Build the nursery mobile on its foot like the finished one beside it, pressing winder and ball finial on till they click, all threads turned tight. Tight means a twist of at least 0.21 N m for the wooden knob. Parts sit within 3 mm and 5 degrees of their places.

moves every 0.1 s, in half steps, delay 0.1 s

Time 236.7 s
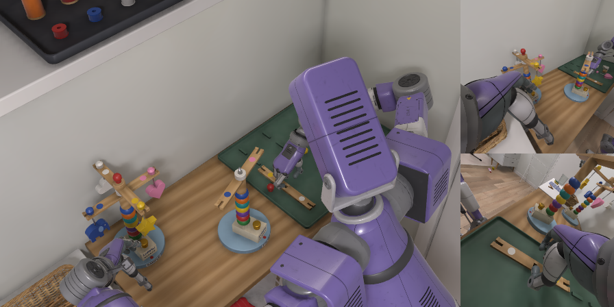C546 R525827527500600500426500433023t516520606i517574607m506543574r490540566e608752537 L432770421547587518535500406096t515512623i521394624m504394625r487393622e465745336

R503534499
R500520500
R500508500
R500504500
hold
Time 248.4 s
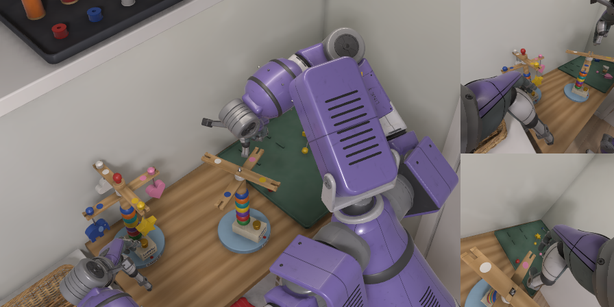C546 R498760503502600500535500594026t517519612i516577615m506543582r490540566e552697515 L432770421547587518535500406096t515512623i521394624m504394625r487393622e465745336

Rt498482501m501544516
Rt498492498i504504499m501528502
Rt498497499m501511499
Ri501501500
Rm500502500 Lt503498501i500498499
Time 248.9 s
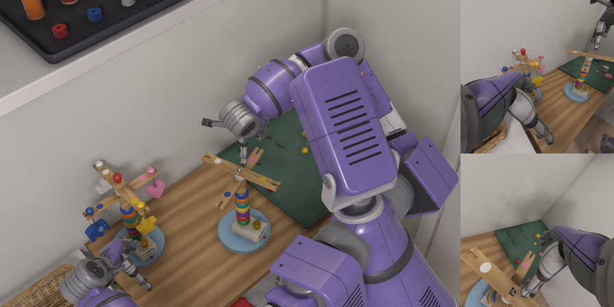C546 R498760503502600500535500594096t515488623i523605624m506604625r490540566e552697515 L432770421547587518535500406096t515512623i521394624m504394625r487393622e465745336

Lt530479502i501490496m500493499r500498499
Lt555449491i503474485m500482496r499488496
Lt555422471i505467477m500469489r497480491
Lt520412454i505473478m500463480r496468480
Lt489433461i503483483m500476485r496476483
